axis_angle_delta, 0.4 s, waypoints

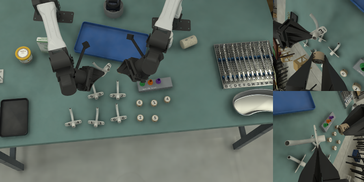R 424 -14 136, -9 74 -67, 27 66 70, 2. L 420 70 167, 28 -64 -72, -28 66 -70, 27. Camera 997 112 1341, -38 2 -92, -5 100 4

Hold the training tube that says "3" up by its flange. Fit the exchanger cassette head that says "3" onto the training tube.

right position: -0.2 0.6 0.1; rotation: 0.22 -0.52 0.83 1.8; gripper: 0.0
left position: -0.4 -1.0 -0.8; gripper: 1.7
